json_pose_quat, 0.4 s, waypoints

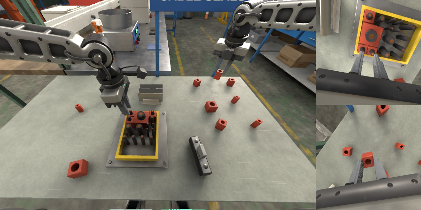R 576 -289 143, 10 -7 -99, -56 -83 0, 26. L 377 115 103, 0 -10 -99, -100 1 0, 24. Base. Head 0 49. Camera 118 0 419, 66 0 -75, 0 -100 0
{"right": {"position": [0.576, -0.289, 0.143], "rotation": [0.017, 0.954, -0.292, 0.060], "gripper": 0.026}, "left": {"position": [0.377, 0.115, 0.103], "rotation": [0.035, 0.703, -0.710, 0.036], "gripper": 0.024}, "base": [0.000, 0.000, 0.000], "head": [0.001, 0.850]}

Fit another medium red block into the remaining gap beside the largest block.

{"right": {"position": [0.484, -0.155, 0.149], "rotation": [0.012, 0.982, -0.180, 0.062], "gripper": 0.019}, "left": {"position": [0.494, 0.119, 0.132], "rotation": [0.007, 0.704, -0.711, 0.009]}}
